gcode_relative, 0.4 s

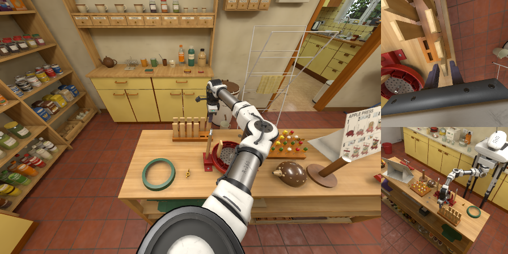R 877 -124 136, 0 1 -100, 100 1 0, 26. Base. Head 0 44. Camera 252 0 667, 72 0 -69, 0 -100 0

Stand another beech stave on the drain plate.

G91 G1 X-0.1 Y0.5 Z0.1 A0.0 B0.0 C0.0 S0.3
